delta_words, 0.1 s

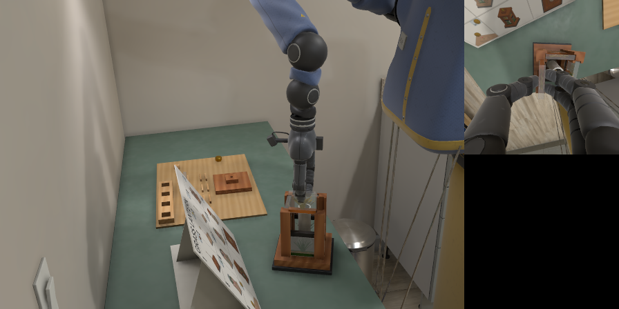R 141 619 1110, -1 100 1, 24 -1 97, 7, tips 0 -15 177, 15 14 178, -15 15 178. Base. Camera 850, -2 41 91, 100 6 0

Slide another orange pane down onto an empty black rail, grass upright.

R down 16 close 7t500515494i500487495m500489496 B500500500
